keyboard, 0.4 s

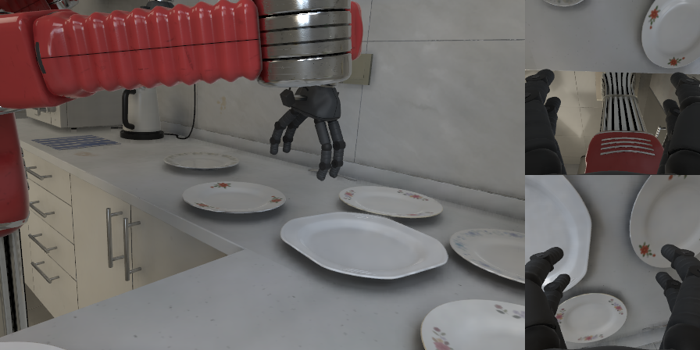R 89 162 789, -13 98 15, -67 -20 72, 111, tips 18 -63 147, 18 63 147, -18 63 147, -18 -63 147. L -239 9 1003, 0 100 0, 71 0 -70, 126, tips 18 74 147, 18 -74 147, -18 -74 147, -18 74 147. Camera 1120, 1 24 97, 100 -5 0

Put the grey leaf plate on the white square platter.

R> a42 f16 w84 i9 e2 j8 x25 thumb 0 7 0 index 0 -13 0 middle 0 -13 0 ring 0 14 0 L> d1 r1
